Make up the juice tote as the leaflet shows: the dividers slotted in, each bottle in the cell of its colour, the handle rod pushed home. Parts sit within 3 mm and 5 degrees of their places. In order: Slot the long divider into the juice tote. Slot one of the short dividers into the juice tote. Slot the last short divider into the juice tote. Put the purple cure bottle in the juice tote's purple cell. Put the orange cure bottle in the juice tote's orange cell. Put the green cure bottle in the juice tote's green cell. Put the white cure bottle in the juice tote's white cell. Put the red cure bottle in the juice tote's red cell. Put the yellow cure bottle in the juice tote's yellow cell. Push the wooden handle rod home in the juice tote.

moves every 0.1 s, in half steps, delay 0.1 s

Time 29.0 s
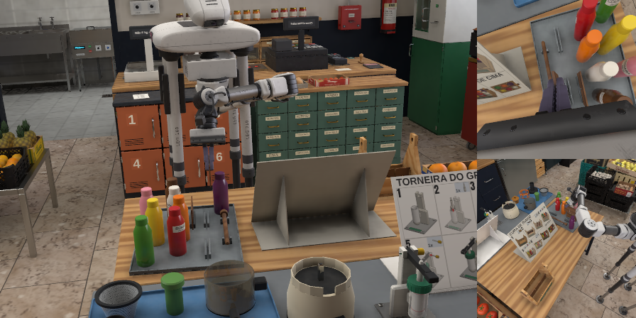C519 R475644646503587450400499492003e542599737

R605480534
R611484536499498502500
R612484537
R612484537498498499500
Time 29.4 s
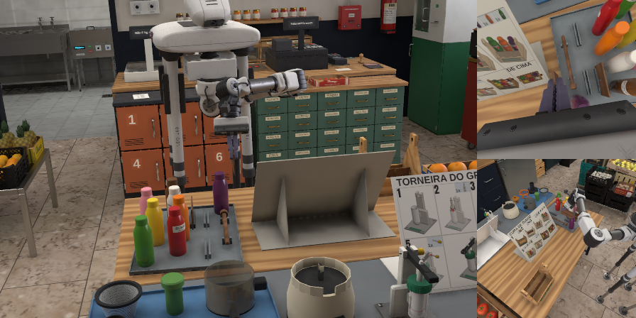C519 R497640654504586449400499491003e552602755

R611484539
R612486537498498499500
R612484537
R612484537
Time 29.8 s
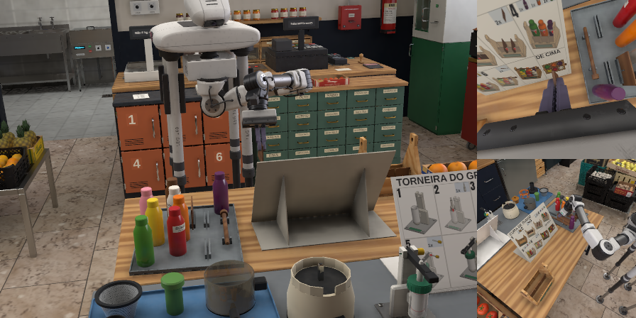C519 R520637662505585448401499490003e558605773

R612484537498498499500
R611486536
R611486536497498500500
R612484537
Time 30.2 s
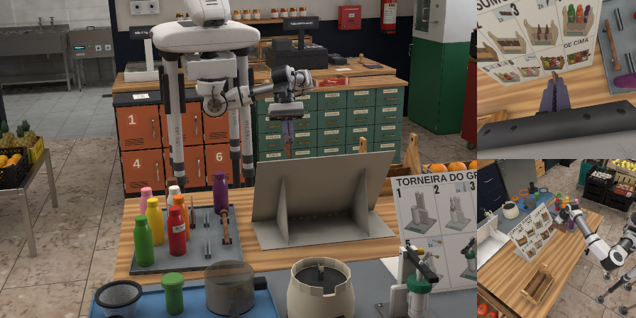C519 R543633669505585447401499489003e560609786

R614484539
R612484537498498499500
R611484536
R611484536498498499500
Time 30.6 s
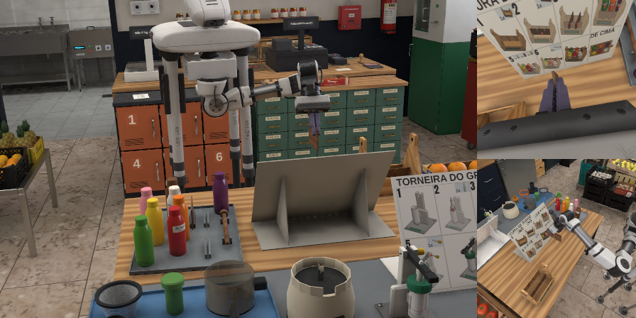C519 R566630678505584446401499488003e560612795

R612484537498498499500
R612486537
R612484537498498499500
R612484537
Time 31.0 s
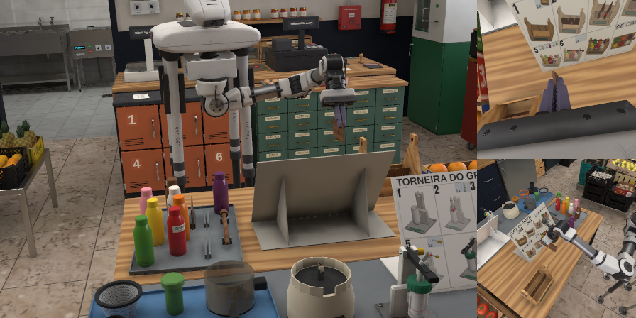C519 R589627685506583445401499488003e560613797

R612484537498498499500
R612484537498498499500
R611484536498498499500
R611484536498498499500
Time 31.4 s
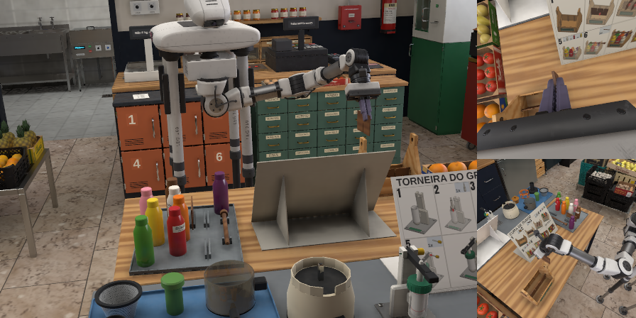C519 R612623694506582444401499487003e560612792

R605492534498496499500
R598504530
R579526525
R558548518
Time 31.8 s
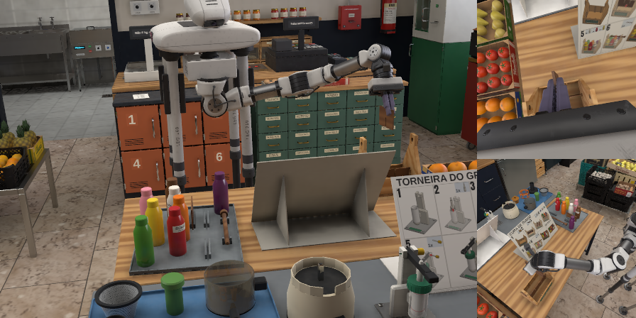C519 R633623701507581442401498486003e560609781

R536576510
R520596504
R509608502498500499500
R503608500
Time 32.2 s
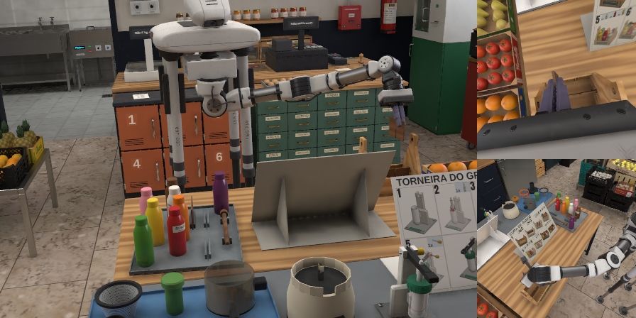C519 R640639703508582443401499485003e561618783

R500596500
R498578499
R500552500
R500534500
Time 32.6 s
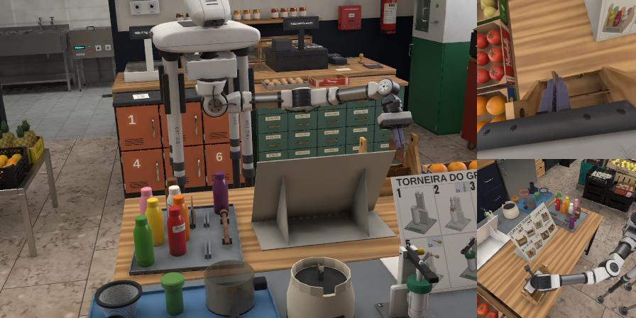C519 R640658703508581442401499485003e561628786

R499516502
hold
R500500500
hold
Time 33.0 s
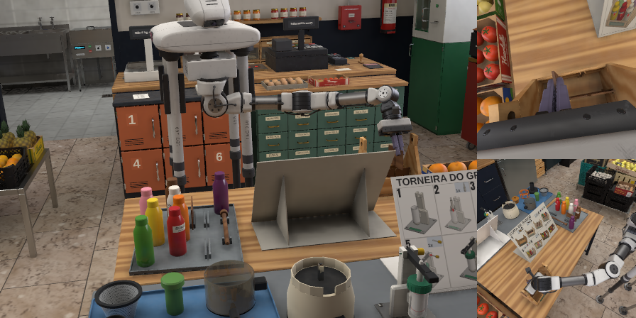C519 R640661703508581442401499485003e561629787

hold
R500504500
R500510500
R498518499
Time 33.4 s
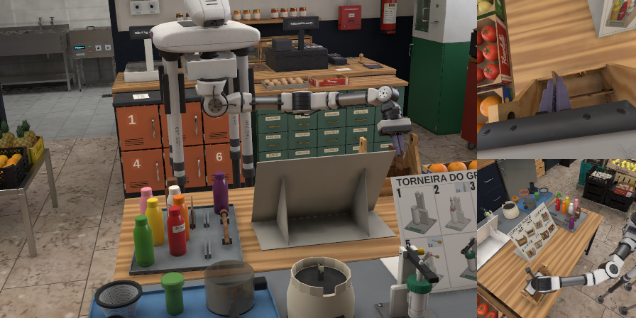C519 R640662703508581442401499485003e561630787

R498520499
R500518500
R500512503
R500510503504500501500
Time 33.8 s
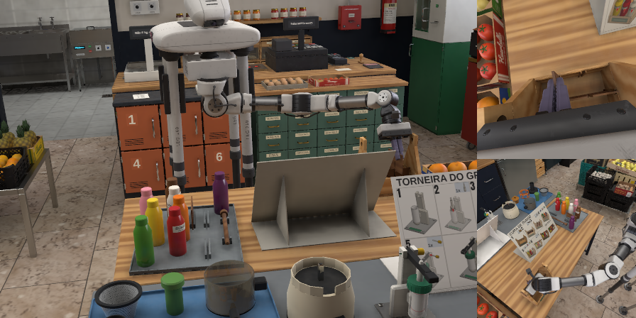C519 R640665703508581442401499485003e561631787

R500510500509500502500
R500514494512500502500
R501518493512500502500
R501522496508500499500
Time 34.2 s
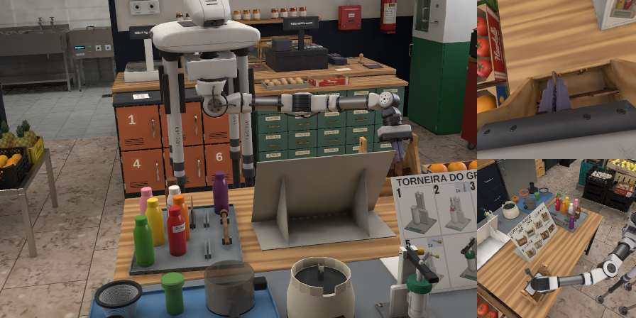C519 R640668702507585448401499485003e561630783

R500524497
R500526500
R500528500
R500536500
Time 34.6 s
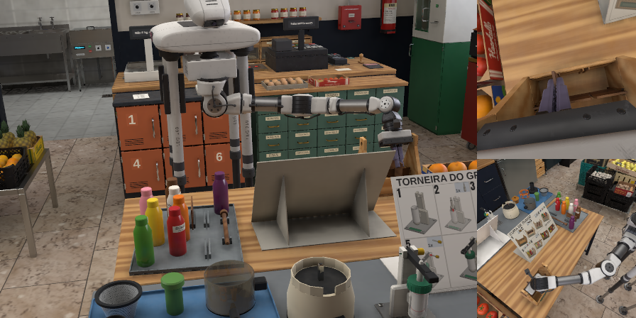C519 R640673702507586449401500485003e561632782

R500542500
R500538500
R500528500
R500516500
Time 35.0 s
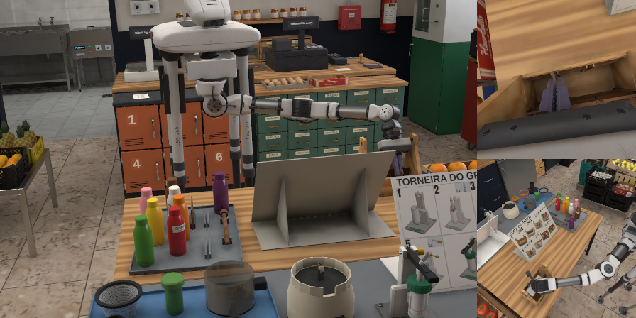C519 R640681702507586449401500485003e561636782

hold
hold
R500500500499500502514
R500500500499500502513
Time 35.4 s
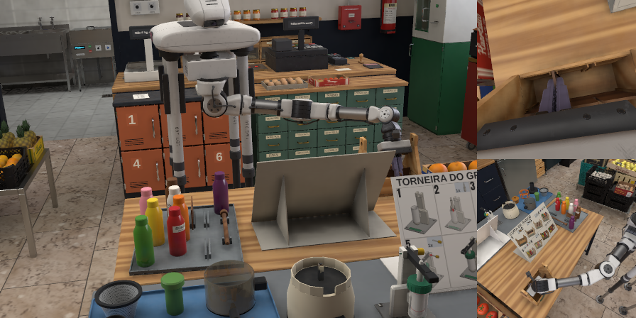C519 R640682702507586449401499485003e561636782

R500500500500500500500
hold
hold
hold
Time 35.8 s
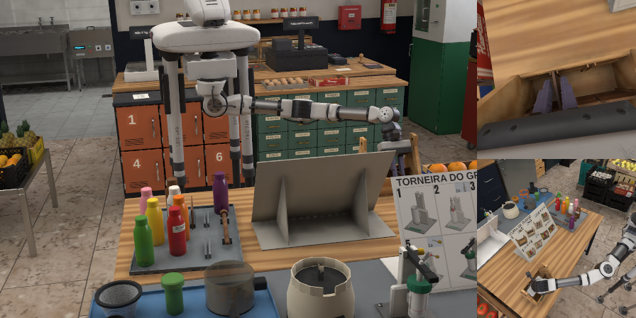C519 R640682702507586449401499485016e561636782

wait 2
R500490500
R500478500
R500458500
R500442500
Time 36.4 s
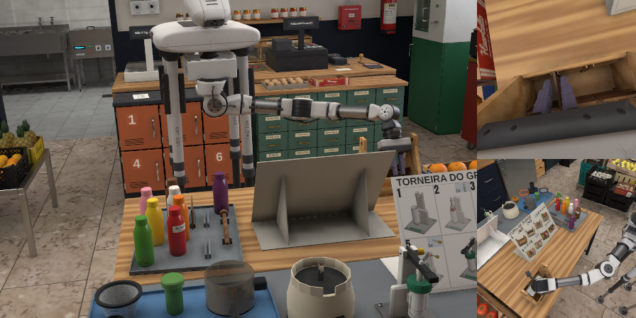C519 R640677702507586449401499485016e561634782

R500420500
R500404500
R497392500
R493390499
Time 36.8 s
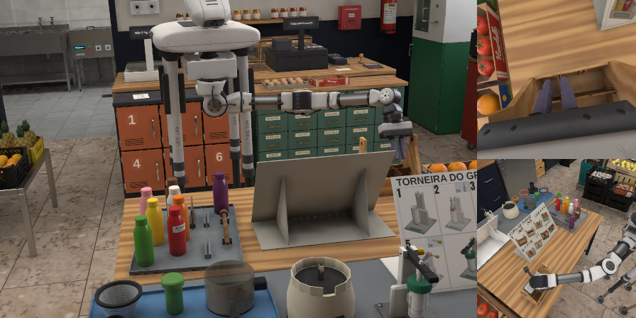C519 R640659702507586449401499485016e561624781

R480402496
R464420493
R444442489e500492540
R428460486497502500504e502506554
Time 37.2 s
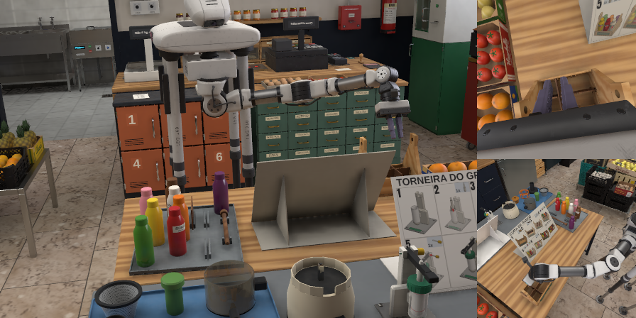C519 R632641700507586449401500485016e561617785

R408482482
R393496481497502500500
R383504477497502500500
R382506479496502502500
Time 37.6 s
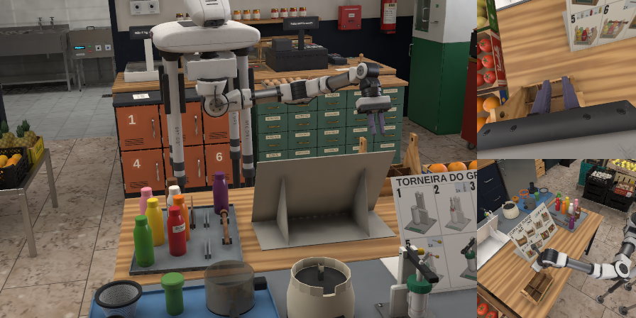C519 R612639696508585448401500486020e561620798

R382508479496502502500
R382508479496502502500
R382506476497502500500
R382506476497502500500
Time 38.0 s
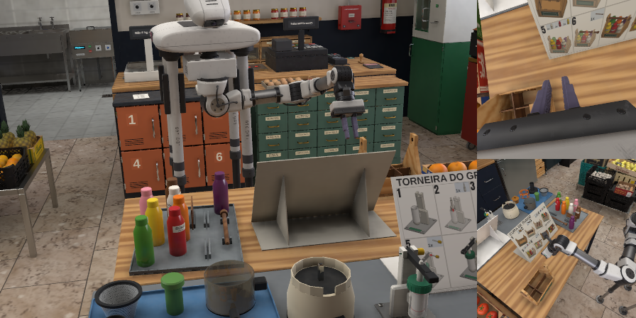C519 R588640692507584446401500487020e560622805

R383506477496502502500
R383506477496502502500
R383506477497502500500
R382506476497502500504e503496484
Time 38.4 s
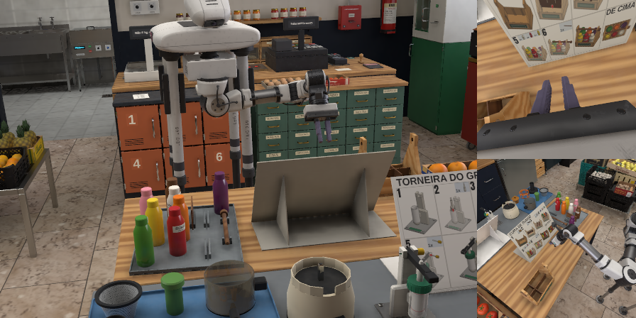C519 R564641687507583444401500488020e559622805

R382506479497502500500e504496477
R382506479497502500500
R383504477497502500500
R383506477496502502505
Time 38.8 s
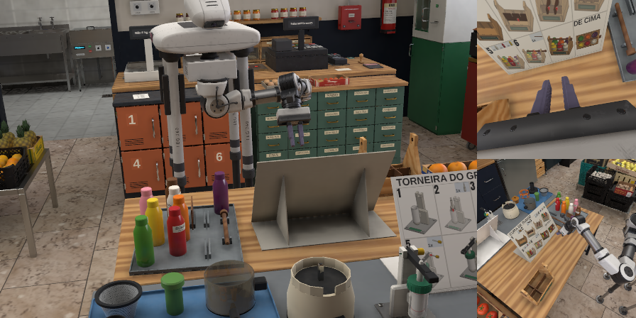C519 R540643682507581442401500488024e560619799

R383506477
R383506477497502500500
R385506478497502500500
R385506478497502500500
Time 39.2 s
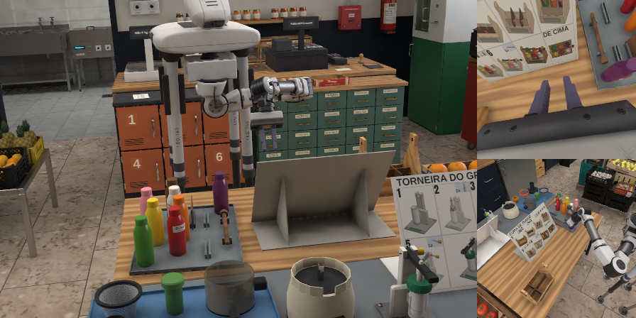C519 R516644677506580441401500489025e561614786

R385504478497502500500
R383504477497502500500
R382506479497502500500
R382506479496502499500
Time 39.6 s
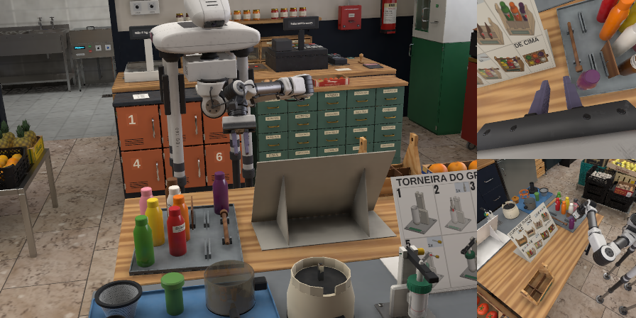C519 R492645672506579439400500490025e557608766

R383504477494502500500
R385506478
R393514481497502500500
R403524481
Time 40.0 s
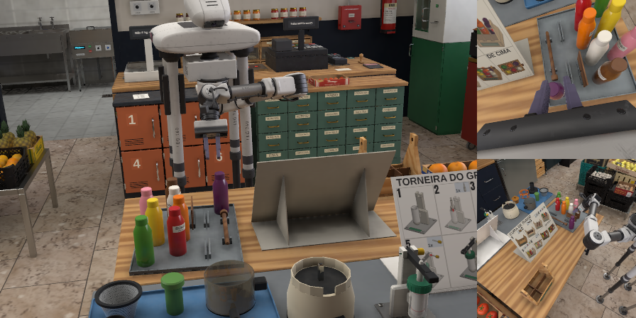C519 R468647668506578437400500491025e547603743

R422540484497502500500
R439558488
R463576495
R479584498
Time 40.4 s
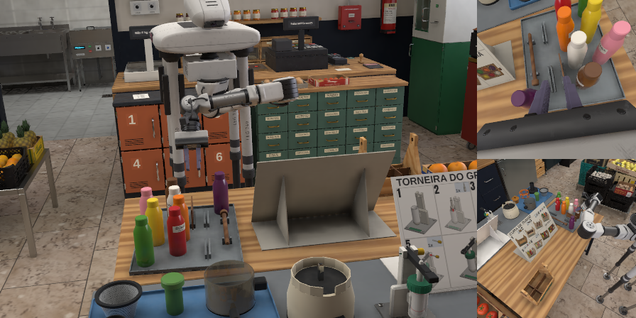C519 R455658665506577436400500492025e538606729

R490580499
R497568500
R500548500
R500530500
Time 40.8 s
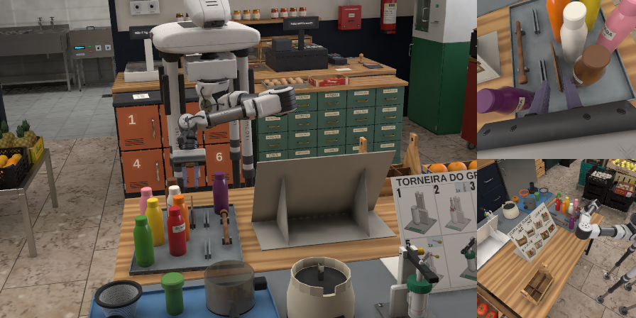C519 R454672664505577436400500492025e537614726

R500516500
hold
hold
hold
R501504496
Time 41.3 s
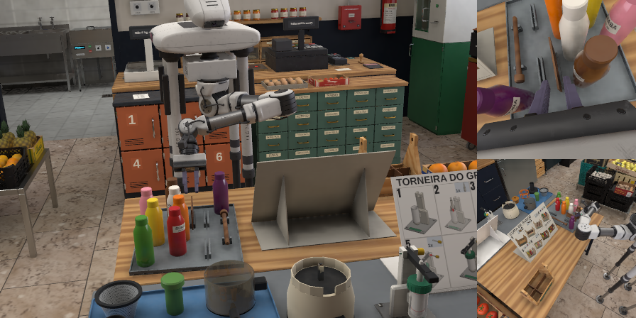C519 R454674664505577436400500492025e537615726

R502510491500500500503
R501518483
R501526477500500500494
R501530474
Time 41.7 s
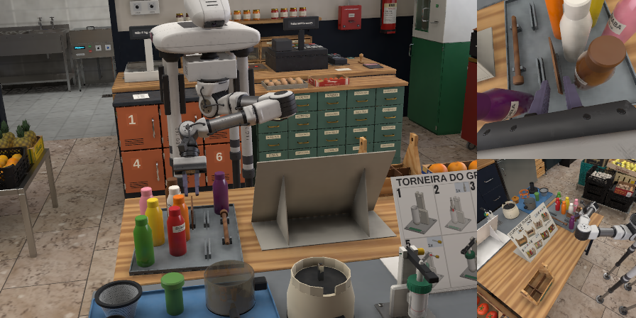C519 R455678661506577436400500492025e536617725

R502530476499500502492
R501522480
R500514487500500500500
R500506494
